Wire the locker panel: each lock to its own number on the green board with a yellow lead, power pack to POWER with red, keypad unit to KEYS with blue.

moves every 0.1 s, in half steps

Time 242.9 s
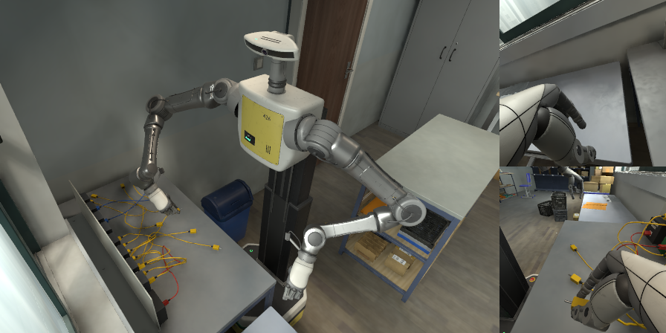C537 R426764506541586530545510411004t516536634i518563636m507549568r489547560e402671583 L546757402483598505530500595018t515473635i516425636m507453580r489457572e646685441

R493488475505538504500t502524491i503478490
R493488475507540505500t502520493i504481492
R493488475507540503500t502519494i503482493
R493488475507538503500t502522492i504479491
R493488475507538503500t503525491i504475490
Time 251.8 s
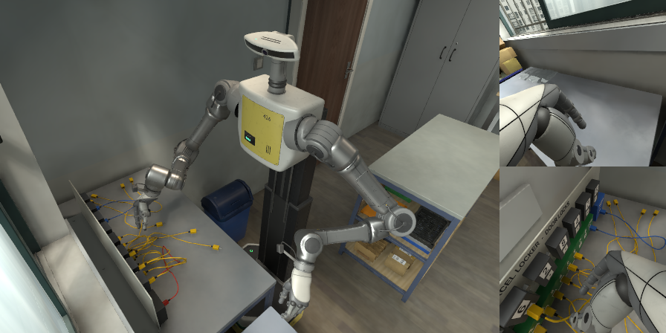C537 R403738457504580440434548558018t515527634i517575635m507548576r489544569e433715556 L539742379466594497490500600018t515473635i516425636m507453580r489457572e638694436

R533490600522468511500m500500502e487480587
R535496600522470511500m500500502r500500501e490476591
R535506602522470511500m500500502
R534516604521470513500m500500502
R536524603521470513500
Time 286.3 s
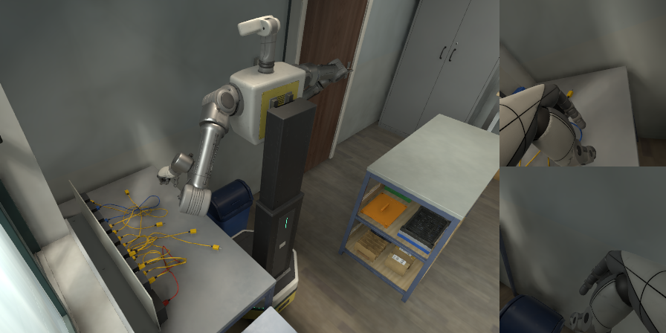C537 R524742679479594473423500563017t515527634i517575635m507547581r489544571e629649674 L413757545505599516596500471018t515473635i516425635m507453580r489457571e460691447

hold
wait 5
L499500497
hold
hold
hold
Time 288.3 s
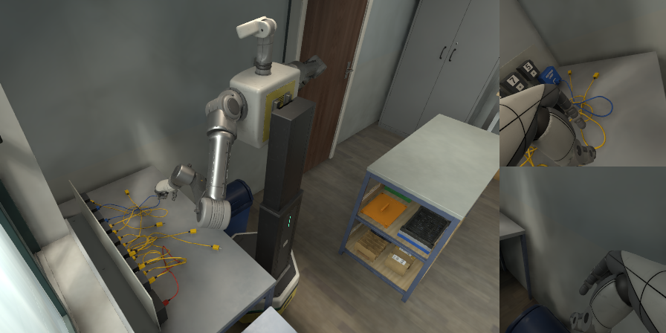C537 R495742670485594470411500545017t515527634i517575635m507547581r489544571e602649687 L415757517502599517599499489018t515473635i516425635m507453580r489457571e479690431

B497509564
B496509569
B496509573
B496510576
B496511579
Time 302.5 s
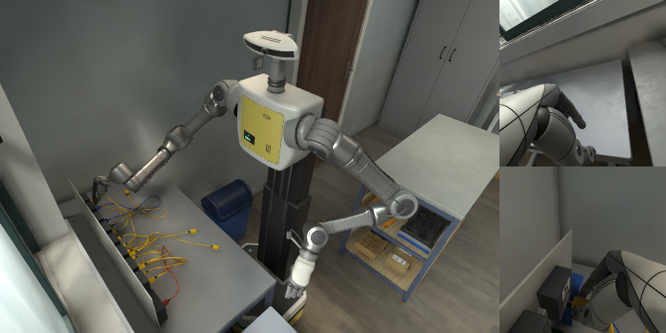C537 R335750506463587469435500576004t516536634i517565636m507549567r489547560e424706573 L548757404484599506529499596018t515473635i516425635m507453580r489457571e646690453

Rt504519494
R496498499i504479492
R492500493t504523492i504476490
R489500489t504527489i505473488
R486500486t505531487i506470486
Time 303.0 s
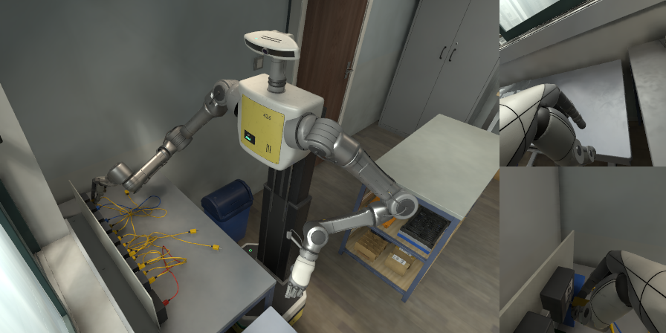C537 R334750505463587469435500576004t516536634i517564636m507548567r489546560e423706571 L548757404484599505529499596018t515473635i516425635m507453580r489457571e646690453

R486502488t506534485i507467483
R484502485t506535484i507466482
R484502485t504535484
Rt504535484i507466482
R490502492t504535484
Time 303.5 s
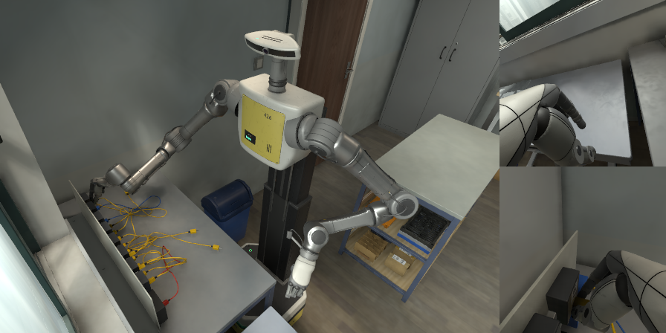C537 R333750504463588469435500576004t516536634i517563635m507549567r489546560e422706569 L548757404484598505529500596018t515473635i516425635m507453580r489457571e646690453

R498498499t504535484
R498498499t504535484
Rt504535484
Rt504535484
Rt504535484
Rt504534485i507467483
R498498499t502517495i503483494
R502498501t500499500i500500501
Ri500501500
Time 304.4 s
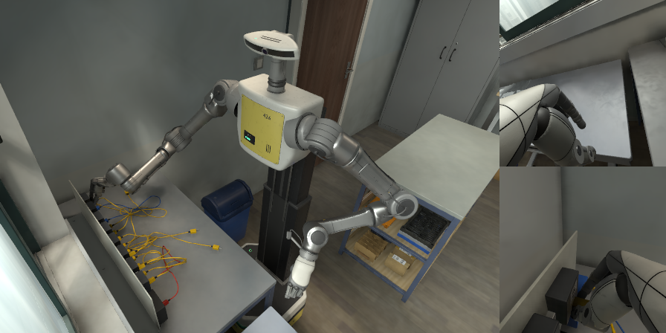C537 R333750504463587469435500576005t516535634i517564636m507549567r489546560e423706570 L548757404484599505529499596018t515473635i516425635m507453580r489457571e646690453

R502500501
R510486506t500500499i500500499
R522464515500498500500t500499500i500501500e499492530
R543458522500486500500t499495500i499504499m500500501r500499501
R569474528500472500500t499493500i500508499m500499505r500498505
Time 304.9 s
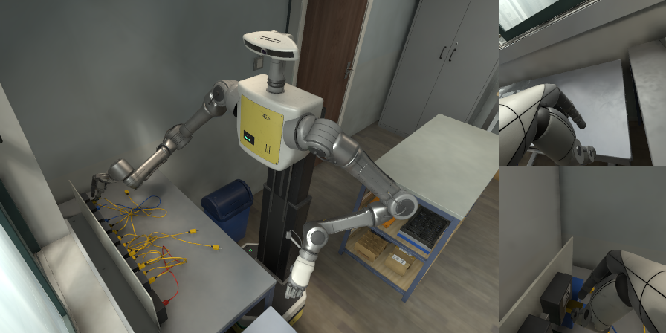C537 R336745506463587468434499575008t516534634i517567636m507549567r489546560e424705576 L548757404484599506529499596018t515473635i516425635m507453580r489457571e646690453

R584488532500464500500i500507500r500499506
R589494531500462500500m499499508r500499506e539482602
R588496527498460499500m499500507r500499506e536472598
R587498526498460499500m500500506r500499505e537466595
R582496522501460498500
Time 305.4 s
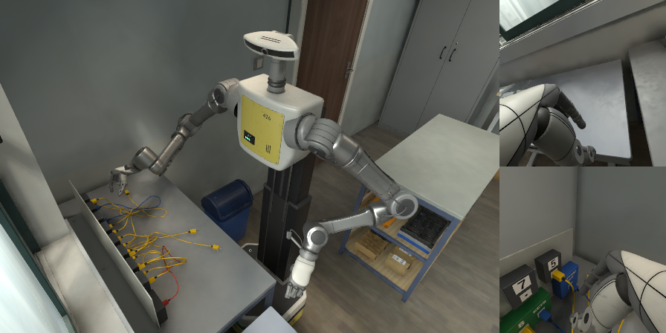C537 R358743512475587458414499551017t515527634i517575636m507547577r489544569e434700601 L548757404484599506529499596018t515473635i516425635m507453580r489457571e646690453

R576496515501460498500m500500502
R566498507498460499500
R556500499498460499500
R550500494498460499500e498454542
R546498488498460499500
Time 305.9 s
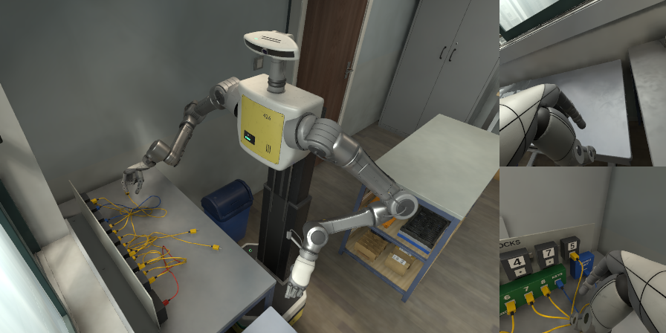C537 R377742514492587452401499514017t515527634i517575636m507547580r489544571e438690616 L548757404484599505529499596018t515473635i516425635m507453580r489457571e646690453

R542498487498460499500
R541498484500460500500
R543500485501460498500
R543500485499462497500
R542500487498462499500
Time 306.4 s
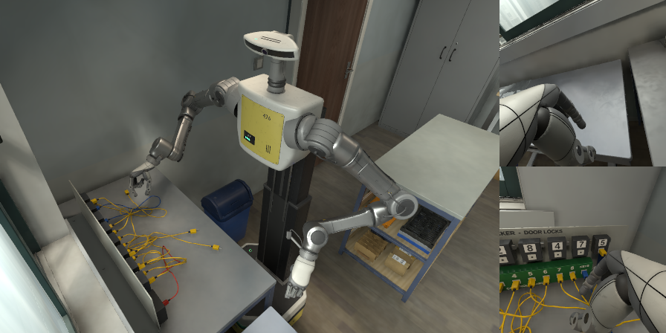C537 R388742510510587452402500479017t515527634i517575636m507547580r489544571e435680621 L548757404484599505529499596018t515473635i516425635m507453580r489457571e646690453

R540498486500460500500
R541498484500460500500
R542498482498460499500e462452493
R542498482499462497500e459452490
R541498484501460498500
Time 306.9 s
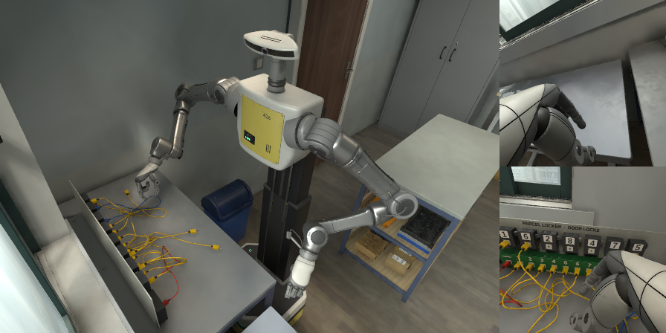C537 R399742506524587457414499449017t515527634i517575636m507547580r489544571e427669621 L548757404484599505529499596018t515473635i516425635m507453580r489457571e646690453

R541498484500460500500
R542498482498460499500
R542498482498460499500
R542498482501462498500
R542498482501462498500
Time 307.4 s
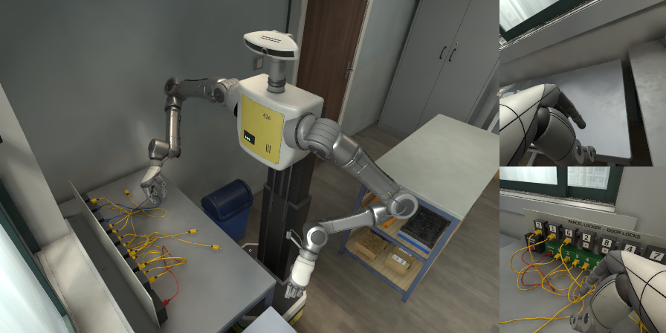C537 R411742501539587470439500420017t515527634i517575636m507547580r489544571e415660614 L548757404484599505529499596018t515473635i516425635m507453580r489457571e646690453

R542498480500460500500
R542498480500460500500
R543498483500460500500
R543498483501460498500
R543498483501462498500
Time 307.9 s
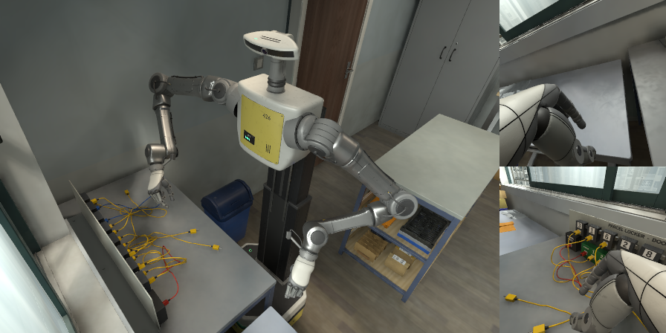C537 R423743497548587485471499404017t515527634i517575636m507547580r489544571e402649600 L548757404484599505529499596018t515473635i516425635m507453580r489457571e646690453

R542498480500462500500
R544498481502460501500
R544498481502460501500
R544498481502460501500
R543510483502460501500
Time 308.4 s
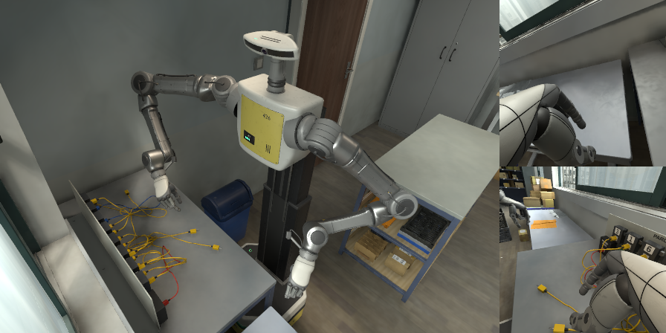C537 R434743493550587502505499400017t515527634i517575636m507547580r489544571e391639577 L548757404484599505529499596018t515473635i516425635m507453580r489457571e646690453

R541528484500462500500
R531554487500472500500
R518576492502484501500
R510588497502492501500
R504590500
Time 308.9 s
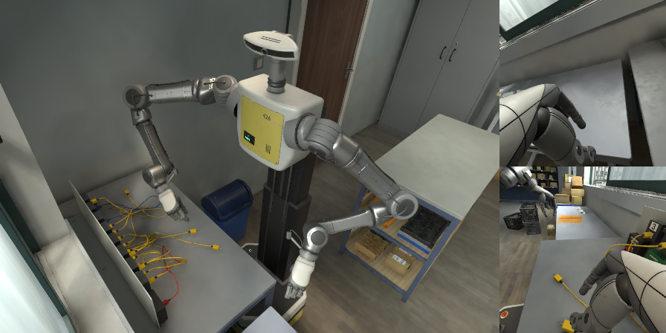C537 R441758490549586513526500404017t515527634i517575636m507547580r489544571e388647557 L548757404484599506529499596018t515473635i516425635m507453580r489457571e646690453

R501582503
R501568503
R502542501
R502518501
hold
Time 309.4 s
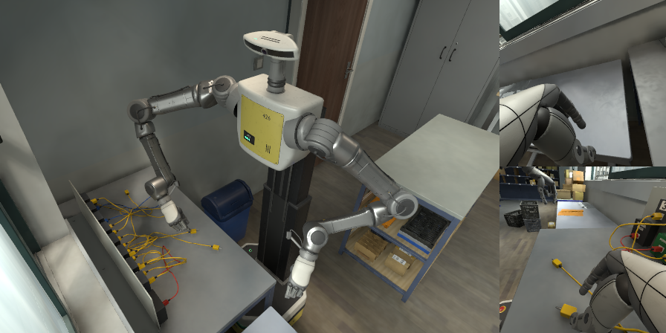C537 R441773490548586514527500404017t515527634i517575636m507547580r489544571e391660554 L548757404484599506529499596018t515473635i516425635m507453580r489457571e646690453

hold
R503502503t500499501
R517518507
R529536509498502499500t501509498i501490498m500500499r500500499
R529542509t500502500i499498500m500500501r500500501
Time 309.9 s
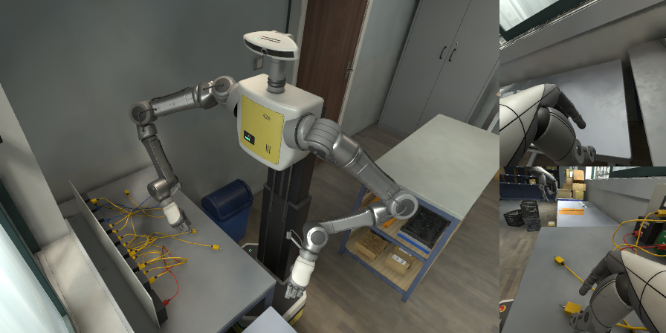C537 R444777491549586513526500403015t515528634i517572635m507547580r489544571e392665556 L548757404484599506529499596018t515473635i516425635m507453580r489457571e646690453

R520538508t500508498i500494498m500500499r500499500
R511522504t499498501i499503501m500500501r500500501
hold
R500500500t499496501
Rt499496501
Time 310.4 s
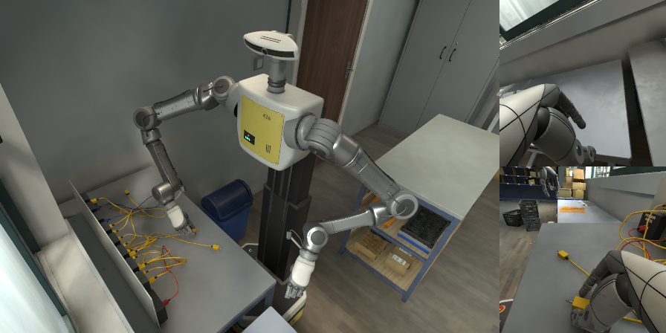C537 R447782492549586513526499403011t516532634i516572636m507547580r489543572e395670557 L548757404484599506529499596018t515473635i516425635m507453580r489457571e646690453

Rt500500501i500497500
Rt500503501i500494500
Rt501504500i501494500
Rt501505500i501493500
Rt501506500i501494500
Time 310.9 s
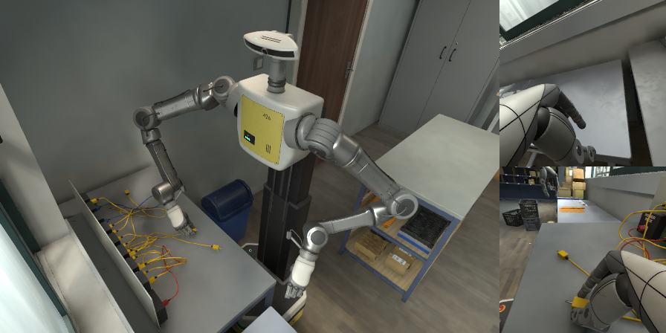C537 R446782492549586513526500403007t516533635i517566636m507547580r489543572e394670557 L548757404484599505529499596018t515473635i516425635m507453580r489457571e646690453

Rt500502499i500497499
Rt502514495i502487495m500500498r500500498
Rt503527490i504475489m500500496r500500497
Rt504535484i506469484r500500497
Rt504534485i503469484m500500497r500500497
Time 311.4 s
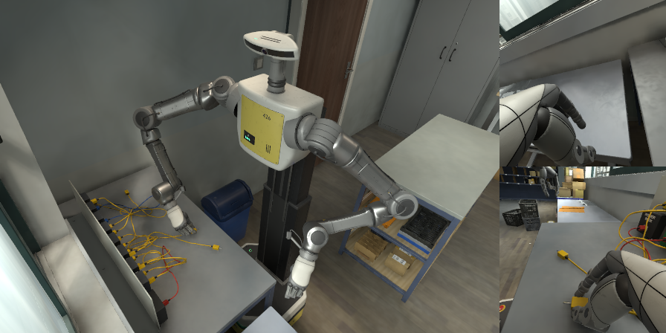C537 R446782492549586513526500403003t516536634i522563636m507547577r489543569e395670557 L548757404484599506529499596018t515473635i516425635m507453580r489457571e646690453

Rt504533486i501468484m500500497r500500497
Rt504533486m500500497r500500497
R502496501t504533486i505468484m500500497r500500497
R502482501t504533486m500500497r500501497
R502462501t504530487i505471486m500500497r500501497
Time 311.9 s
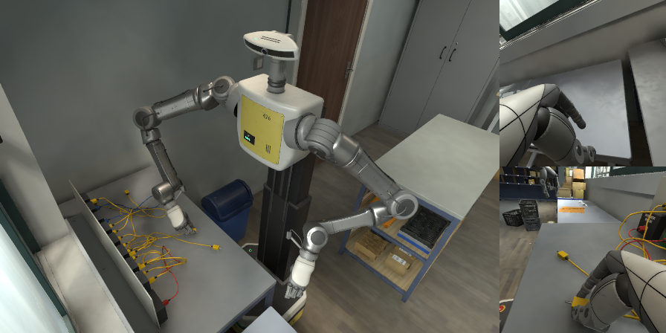C537 R446781492549586513526500403003t516536634i518563636m507547572r489544564e394669557 L548757404484599506529499596018t515473635i516425635m507453580r489457571e646690453

R501436503t503522492i503479491m500500497r500501497
R501416503t502516495i502485495m500500497
R502406501t502519494i503482493m500501497r500501498
R502406501500500500500t503523492i504478491r500502499
R502408501t503526490i504475489m500501499
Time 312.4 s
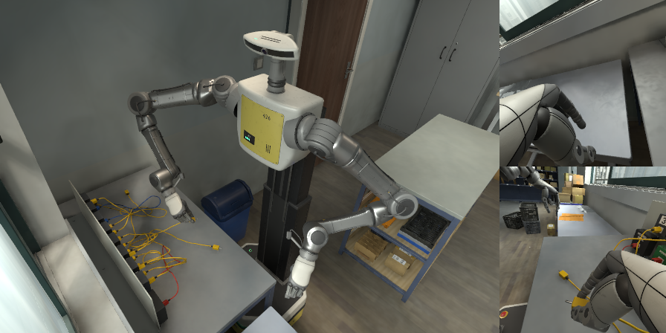C537 R446760492548587512525499403004t516535634i517564636m507548568r489546560e390653562 L548757404484599505529499596018t515473635i516425635m507453580r489457571e646690453

R499408502501502498500t504529488i506472487
R491414501501510498500t504532486i503469484
R480426501501520498500t505533485i502468483
R471452501500530500500t505533485i506468484
R466478504500536500500t505533485
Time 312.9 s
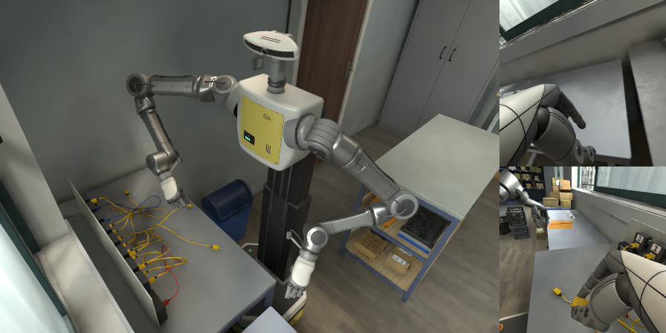C537 R443741491549587507515500401004t516536634i517563635m507548568r489547560e390639573 L548757404484599506529499596018t515473635i516425635m507453580r489457571e646690453

R464494505500538500500t505533485
R462500502498538499500t504533486
R462502502498540499500t504533486
R462502502499540502500t504533486
R464500503499540502500t504533485
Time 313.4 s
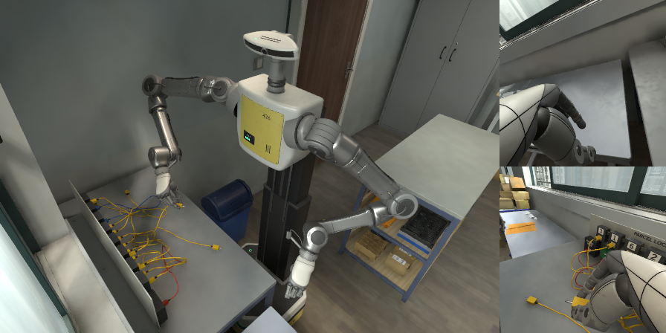C537 R433740491549587489478500402004t516536634i517563635m507548568r489547560e399651594 L548757404484599506529499596018t515473635i516425635m507453580r489457571e646690453

R464500503499540502500t504533485
R462502502500542500500t504533485e545550550
R462502502500542500500t504533485e543548543
R465502501497540501500t504533486e543550537
R465502501499540502500t504533486
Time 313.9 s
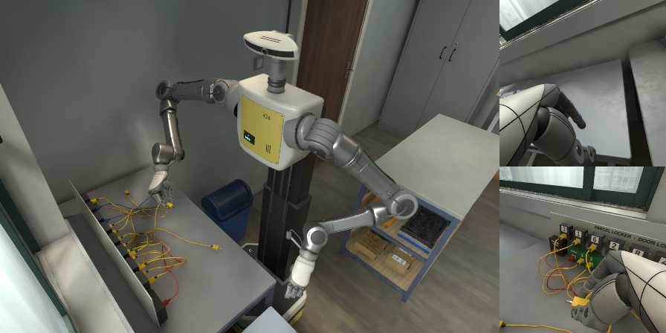C537 R422739491542586473445500416004t516536634i517563635m507548568r489547560e410662607 L548757404484599506529499596018t515473635i516425635m507453580r489457571e646690453

R465502501499540502500t504533486
R466500499499540502500t504533486
R466500499499540502500t504533485
R467502502500540500500t504533485
R467502502500542500500t504533485
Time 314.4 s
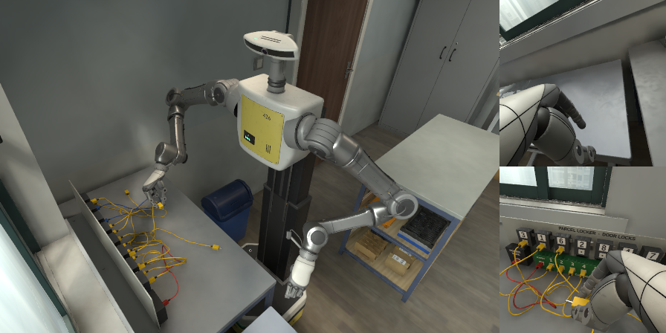C537 R412739490530587460420500441004t516536634i517563635m507548568r489547560e419674611 L548757404484599506529499596018t515473635i516425635m507453580r489457571e646690453

R466502499499542502500t504533486
R467500497499540502500t504533486
R468502500500540500500t504533486e521546485
R468502500502540501500t504533486e517544479
R467502497501540503500t504533486e519548475
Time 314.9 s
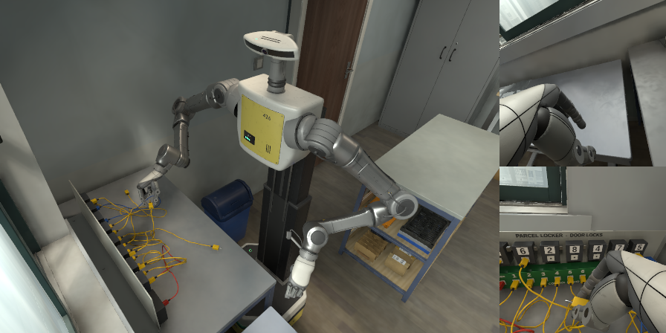C537 R402740490514587452404500473004t516536634i517563635m507548568r489547560e425685609 L548757404484599505529499596018t515473635i516425635m507453580r489457571e646690453

R467500497499540502500t504533485
R467500497500540500500t504533485
R467500497502540501500t504533486
R467502497502540501500t504533486
R467500497502540501500t504533486e508542454
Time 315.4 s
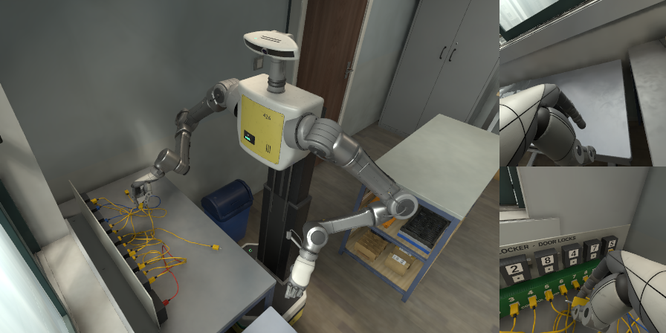C537 R393739489498587450400500505004t516536634i517563635m507548568r489547560e429697600 L548757404484599505529499596018t515473635i516425635m507453580r489457571e646690453

R467500497500540500500t504533486e505538450
R467500496499540502500t504533486e504538446
R467502496502540501500t504533486
R467500496502540501500t504533486
R467500497502540501500t504533486
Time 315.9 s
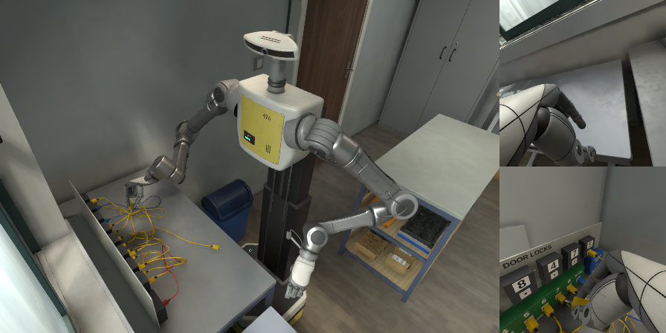C537 R382740488479587455410500543004t516536634i517563635m507548568r489547560e431707586 L548757404484599505529499596018t515473635i516425635m507453580r489457571e646690453

R467498497502540501500t504533486
R467498496500538500500t504533486e498520435
R465502495500538500500t504533486e496516434
R462508491501538503500t503530487i505471486e495514431
R460530482501528503500t503527489i505474488
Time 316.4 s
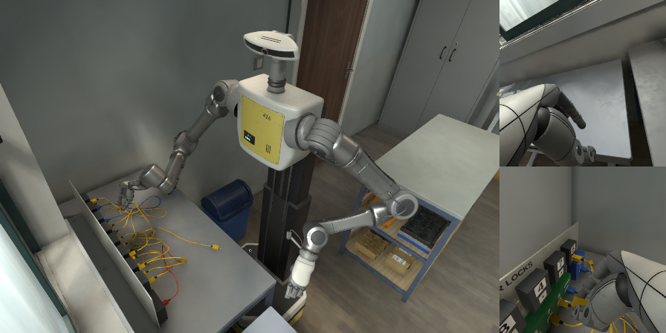C537 R372741487464587465430500571004t516536634i518563635m507548568r489547560e431712569 L548757404484599505529499596018t515473635i516425635m507453580r489457571e646690453

R457550472500516500500t503528488i505472487
R462546472500508500500t503525490i504475489
R469528475t503528488i505472487
R483512484t504532487i506469485
Rt504533486i506468484
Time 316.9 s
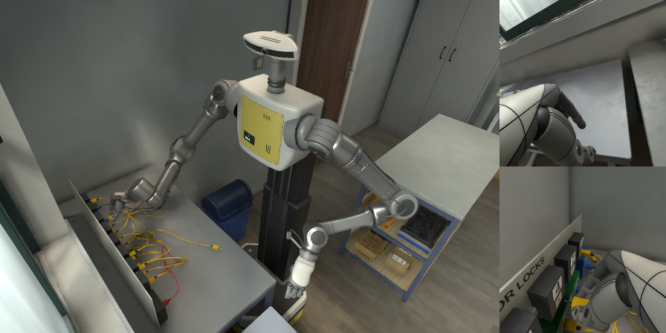C537 R363750480462587468436500577004t516536634i518563636m507548568r489547560e430713558 L548757404484599506529499596018t515473635i516425635m507453580r489457571e646690453

Rt503530488i504471486
Rt502522492i503478491m500501499r500500499
Rt501515495i502485494
R494500498t502515495
R491500494t502516495m500500501
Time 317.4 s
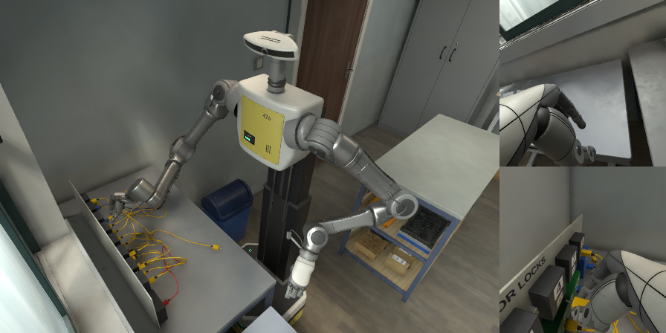C537 R363750480462587468436500576005t516535634i517564635m507549567r489547559e430713558 L548757404484599506529499596018t515473635i516425635m507453580r489457571e646690453

R492498493500502500500t502516495r500500501
R495498496t501516495
R495498496t501516495
R496498499t501516495e492494499
R498498499t501516495
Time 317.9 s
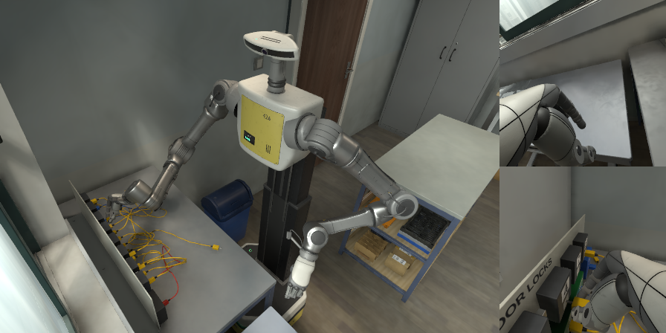C537 R361750478461587469436499577005t516535634i517564635m507549568r489547560e428713556 L548757404484599506529499596018t515473635i516425635m507453580r489457571e646690453

Rt501516495
Rt501516495
Rt501516495
Rt501516495i503484495
R496500499t501517495i503483494
R491500494t501517495
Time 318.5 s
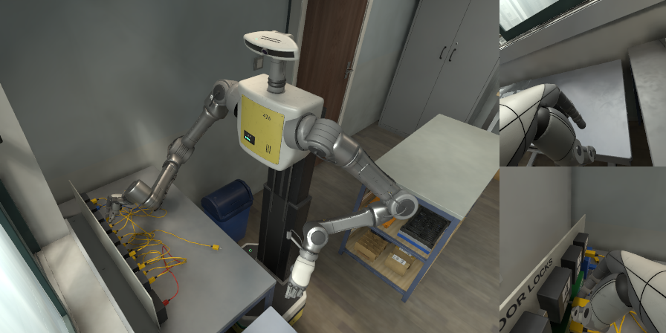C537 R361750478461587469436499577005t516535634i517564635m507549568r489547560e428712555 L548757404484599506529499596018t515473635i516425635m507453580r489457571e646690453

R487500488t502519494i503481493
R484500487t502523492i504478491
R482502486t502526490i504475489
R484502485t503529488i504472487
R487502488t503533486i503469484m500499500
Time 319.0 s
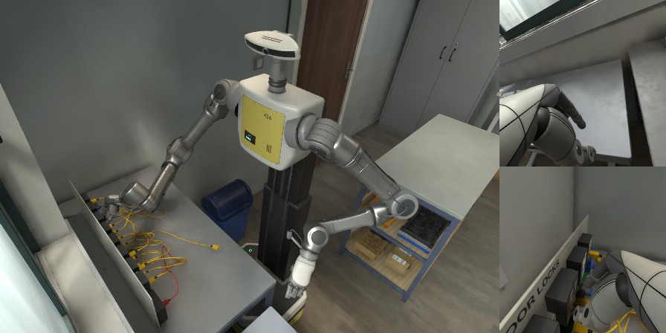C537 R358750476461587469436499577004t516536634i519563635m507549568r489547560e427711552 L549757404484598505529499596018t515473635i516425635m507453580r489457571e646690453

R490500492t504536484i504466482
R495502496t504536484
R499502502t504536483
Rt504536483
Rt504536483
